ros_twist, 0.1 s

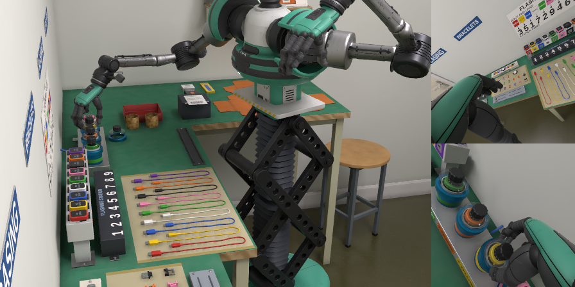R 524 -352 902, -1 -1 -100, 98 21 -2, 51, tips 16 15 124, 24 81 126, 6 81 125, -10 40 61, -21 40 56. L 235 476 1279, 0 0 -100, -100 0 0, 96, tips 15 12 123, 21 -106 124, 4 -106 125, -13 -107 122, -28 -104 102. Base. Camera 1032 1515 1634, -44 -81 -39, -88 48 0

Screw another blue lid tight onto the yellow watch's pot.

right_twist: {linear: {x: 0.001, y: -0.003, z: -0.005}, angular: {x: -0.02, y: -0.03, z: -1.99}}
right_gripper: {position: 0.036}
right_thumb: {thumb_x: 0.000, thumb_y: 0.000, thumb_z: 0.000}
right_index: {index_x: 0.000, index_y: 0.000, index_z: 0.000}
right_middle: {middle_x: 0.000, middle_y: 0.000, middle_z: 0.000}
right_ring: {ring_x: 0.000, ring_y: 0.000, ring_z: 0.000}
right_little: {little_x: 0.000, little_y: 0.000, little_z: 0.000}
left_twist: {linear: {x: 0.000, y: 0.000, z: 0.000}, angular: {x: 0.00, y: 0.00, z: 0.00}}
left_gripper: {position: 0.096}
left_thumb: {thumb_x: 0.000, thumb_y: 0.000, thumb_z: 0.000}
left_index: {index_x: 0.000, index_y: 0.000, index_z: 0.000}
left_middle: {middle_x: 0.000, middle_y: 0.000, middle_z: 0.000}
left_ring: {ring_x: 0.000, ring_y: 0.000, ring_z: 0.000}
left_little: {little_x: 0.000, little_y: 0.000, little_z: 0.000}
cmd_vel: {linear: {x: 0.000, y: 0.000}, angular: {z: 0.00}}
